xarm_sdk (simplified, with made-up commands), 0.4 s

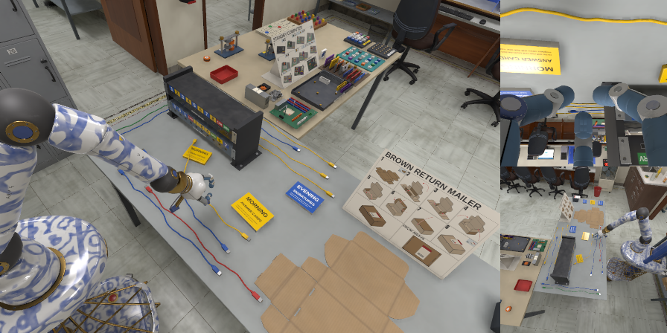R 582 85 156, 54 21 -81, 6 96 29, 22, tips 0 -19 146, 16 9 146, -17 9 147. Base. Camera 411 -432 944, 35 54 -77, 88 -46 8
arm.set_servo_cartesian([582.1, 84.7, 155.7, 160.4, 30.2, 166.3])
arm.set_gripper_position(129)
arm.move_thumb(0.0, -18.7, 146.1)
arm.move_index(16.2, 9.3, 146.1)
arm.move_middle(-16.6, 9.2, 146.6)
base.move(0.0, 0.0, 0.0)

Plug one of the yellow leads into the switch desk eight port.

arm.set_servo_cartesian([608.8, 204.8, 147.9, 159.5, 31.2, 175.1])
arm.move_index(16.3, 9.3, 146.1)
arm.move_middle(-16.3, 9.1, 146.6)
